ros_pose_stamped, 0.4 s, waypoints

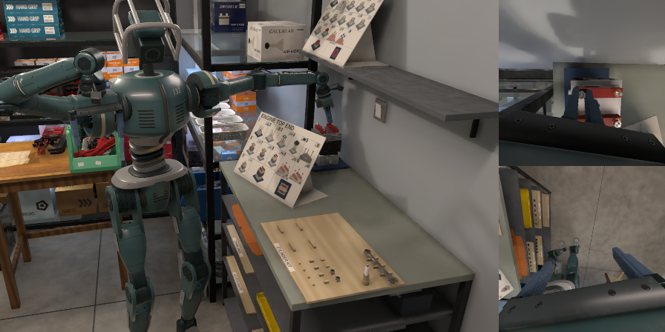R 360 -299 417, 0 0 -100, 0 -100 0, 110. L 117 851 205, 17 22 -96, 84 -54 2, 12. Base. Camera 1558 -643 842, -75 53 -40, 58 82 1
right_pose: {position: {x: 0.3597, y: -0.2985, z: 0.4174}, orientation: {x: -1.000, y: 0.000, z: 0.001, w: 0.000}}
right_gripper: {position: 0.1100}
left_pose: {position: {x: 0.1167, y: 0.8513, z: 0.2046}, orientation: {x: -0.867, y: -0.477, z: -0.128, w: 0.059}}
left_gripper: {position: 0.0124}
base: {forward: 0.0000, left: 0.0000, turn_left: 0.000}

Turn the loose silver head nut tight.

right_pose: {position: {x: 0.3595, y: -0.2983, z: 0.4176}, orientation: {x: -1.000, y: 0.000, z: 0.001, w: 0.000}}
left_pose: {position: {x: 0.1150, y: 0.8529, z: 0.2056}, orientation: {x: -0.967, y: -0.210, z: -0.143, w: 0.028}}
left_gripper: {position: 0.0092}
base: {forward: 0.0001, left: -0.0001, turn_left: 0.000}
